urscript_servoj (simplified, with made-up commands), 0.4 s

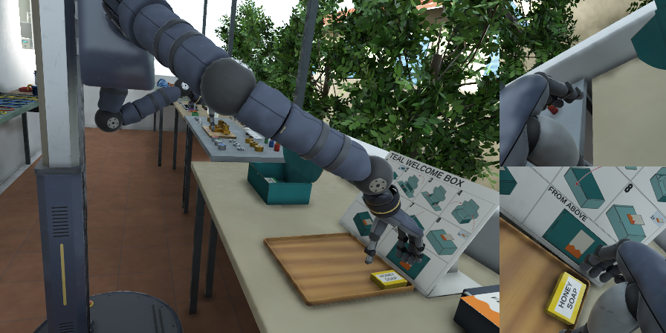R joints 45 59 -64 49 99 -30 -25, 583 -564 872, 0 1 -100, 100 0 0, 75, tips 15 2 124, 21 92 126, 4 91 125, -13 92 122, -27 93 108. L joints -14 3 20 131 -152 58 171, 457 291 1002, 43 -13 -89, -90 -8 -42, 96, tips 15 12 123, 21 -101 126, 4 -106 125, -13 -107 121, -28 -104 102. Torso joints 825. Base. Camera 35 -1048 1234, 37 89 -28, 93 -35 11
right: servoj([0.7830, 1.0215, -1.1099, 0.8540, 1.7210, -0.5298, -0.4365])
right: rq_move(56)
right: set_thumb([0.015, 0.002, 0.124])
right: set_index([0.021, 0.092, 0.126])
right: set_middle([0.004, 0.091, 0.125])
right: set_ring([-0.013, 0.092, 0.122])
right: set_little([-0.027, 0.093, 0.108])
left: servoj([-0.2525, 0.0477, 0.3499, 2.2880, -2.6583, 1.0152, 2.9824])
left: rq_move(0)
left: set_thumb([0.015, 0.012, 0.123])
left: set_index([0.021, -0.101, 0.126])
left: set_middle([0.004, -0.106, 0.125])
left: set_ring([-0.013, -0.107, 0.121])
left: set_little([-0.028, -0.104, 0.102])
set_torso([0.825])
set_base([0.000, 0.000, 0.0000])

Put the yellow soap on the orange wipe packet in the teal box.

right: servoj([0.7745, 0.8629, -1.0271, 0.6028, 1.7978, -0.5377, -0.6577])
right: set_middle([0.004, 0.092, 0.125])
right: set_ring([-0.012, 0.091, 0.122])
right: set_little([-0.028, 0.094, 0.107])
left: servoj([-0.2509, 0.0477, 0.3493, 2.2859, -2.6589, 1.0154, 2.9825])
left: set_thumb([0.015, 0.013, 0.123])
left: set_index([0.021, -0.106, 0.124])
left: set_middle([0.004, -0.107, 0.125])
left: set_ring([-0.013, -0.106, 0.121])
left: set_little([-0.028, -0.105, 0.102])
